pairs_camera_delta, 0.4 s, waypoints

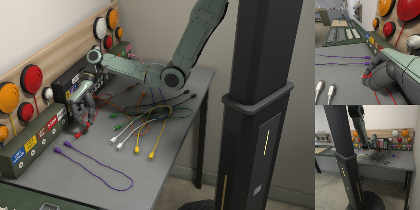R -281 67 1433, 28 95 12, -84 30 -46, 0, tips 19 43 148, 22 70 150, 8 54 75, -13 51 68. Base. Camera 880, -1 -84 -54

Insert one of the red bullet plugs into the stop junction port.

position x=+0 y=-1 z=-1 rotation rx=-0.5 ry=+0.0 rz=+0.0 thumb thumb_x=+2 thumb_y=+17 thumb_z=-6 index index_x=+2 index_y=-17 index_z=-6 middle middle_x=+0 middle_y=+0 middle_z=+1 ring ring_x=+0 ring_y=-1 ring_z=+0 | base forward=+0 left=+0 turn_left=+0.0
